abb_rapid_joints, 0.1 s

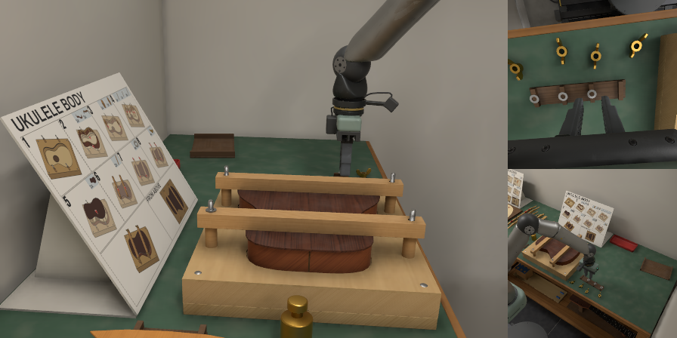R joints 36 32 -6 103 5 46 -43, 430 -334 59, 0 1 -100, 3 100 1, 25. Torso joints 505. Base. Camera 543 750 398, 7 -95 -31, -100 -8 1
MoveAbsJ [35.7,32.0,-6.4,102.8,5.0,46.0,-42.9], vmax, fine, tool0;
g_MoveTo 25.2;
Set_torso [504.8];
Set_base [0.0,0.0,0.0];

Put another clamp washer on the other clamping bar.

MoveAbsJ [35.6,32.8,-6.4,103.2,5.0,44.5,-42.8], vmax, fine, tool0;
